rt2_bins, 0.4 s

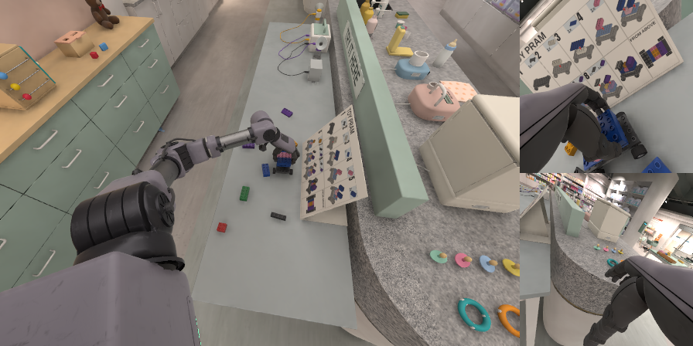R 411 -302 191, 11 24 -96, 94 30 18, 96, tips 15 -12 123, 26 105 124, 5 106 125, -16 106 122, -40 102 103. L 476 498 83, -1 -1 -100, -89 45 0, 58, tips 15 -11 124, 24 -84 125, 5 -84 125, -12 -42 56, -28 -40 51. Base. Head 68 57. Camera 186 65 770, 20 50 -84, 93 -37 0

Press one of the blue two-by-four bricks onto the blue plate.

0 128 128 128 128 128 128 0 128 128 128 128 128 128 128 128 128 128 128 128 128 128 128 127 129 125 128 128 128 141 128 128 128 128 128 128 128 128 128 128 128 128 128 128 128 128 128 128 128 128
